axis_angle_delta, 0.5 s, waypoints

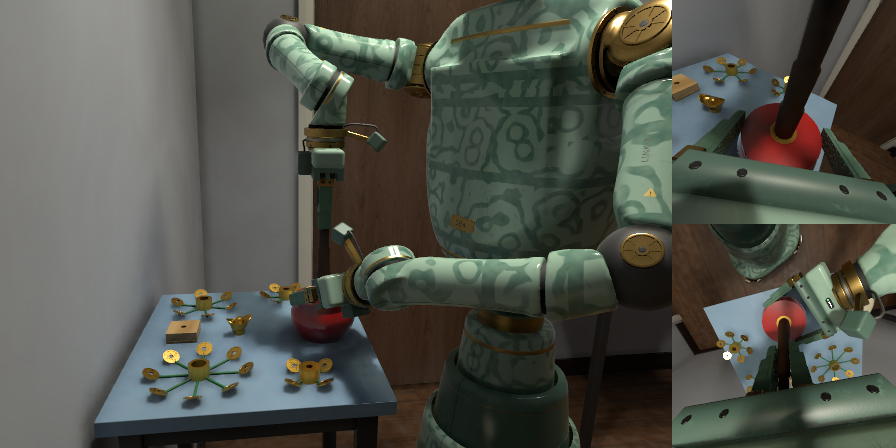R 390 -70 205, 1 -1 -100, 35 94 0, 15. L 390 -69 74, 5 -91 -42, -100 -5 -1, 100. Base. Camera 744 632 383, -46 -86 -23, -88 47 2

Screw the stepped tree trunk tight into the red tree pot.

right position: 0.0 0.1 0.0; rotation: 0.01 0.00 -1.00 64.1; gripper: 0.0
left position: 0.0 0.0 0.0; rotation: -0.14 -0.99 0.01 0.4; gripper: 9.5
base: 0.0 0.0 0.0
